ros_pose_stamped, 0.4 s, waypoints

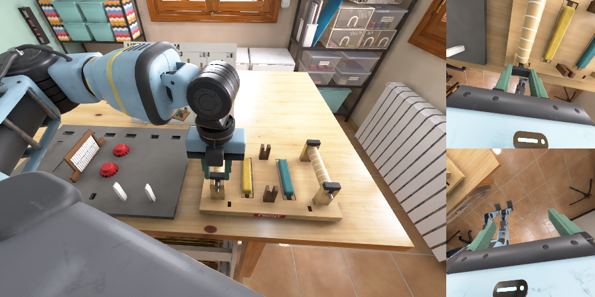R 326 -378 270, 0 0 -100, 0 -100 0, 110. L 383 154 125, 0 0 -100, 35 -94 0, 35. Base. Head 24 45. Camera 144 33 474, 65 29 -71, 40 -91 0
right_pose: {position: {x: 0.3258, y: -0.3777, z: 0.2698}, orientation: {x: -1.000, y: -0.001, z: 0.000, w: 0.000}}
right_gripper: {position: 0.1100}
left_pose: {position: {x: 0.3833, y: 0.1539, z: 0.1247}, orientation: {x: -0.984, y: -0.179, z: 0.002, w: 0.001}}
left_gripper: {position: 0.0349}
base: {forward: 0.0000, left: 0.0000, turn_left: 0.000}
head: {pan: 0.416, tilt: 0.784}

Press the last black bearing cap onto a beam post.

right_pose: {position: {x: 0.3258, y: -0.3778, z: 0.2698}, orientation: {x: -1.000, y: 0.000, z: 0.000, w: 0.000}}
left_pose: {position: {x: 0.3832, y: 0.1537, z: 0.1063}, orientation: {x: -0.985, y: -0.175, z: 0.002, w: 0.001}}
left_gripper: {position: 0.0000}
base: {forward: -0.0001, left: 0.0001, turn_left: 0.000}
